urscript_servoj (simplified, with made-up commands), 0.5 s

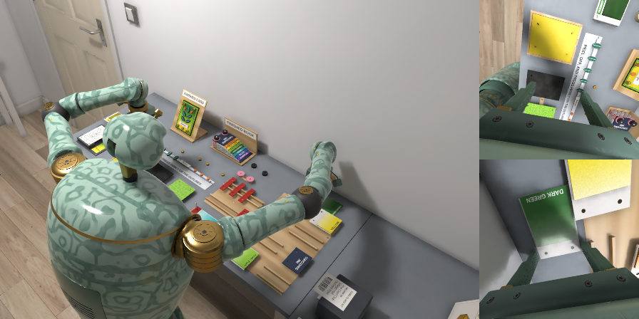R joints 102 33 -100 51 -114 97 -92, 663 -332 14, -1 -1 -100, -98 18 1, 84. L joints 108 64 -78 116 144 -129 0, 463 306 161, 1 0 -100, 99 -16 1, 88. Torso joints 209. Base. Camera -339 -621 1096, 63 39 -67, 53 -85 0
right: servoj([1.7840, 0.5791, -1.7466, 0.8909, -1.9897, 1.6937, -1.6020])
right: rq_move(60)
left: servoj([1.8907, 1.1232, -1.3692, 2.0238, 2.5183, -2.2513, 0.0003])
left: rq_move(52)
set_torso([0.209])
set_base([0.000, 0.000, 0.0000])

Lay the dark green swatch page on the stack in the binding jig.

right: servoj([1.7716, 0.5740, -1.7436, 0.8796, -1.9883, 1.6783, -1.6068])
right: rq_move(68)
left: servoj([1.8905, 1.1221, -1.3694, 2.0221, 2.5180, -2.2514, -0.0002])
set_base([0.000, 0.000, 0.0003])
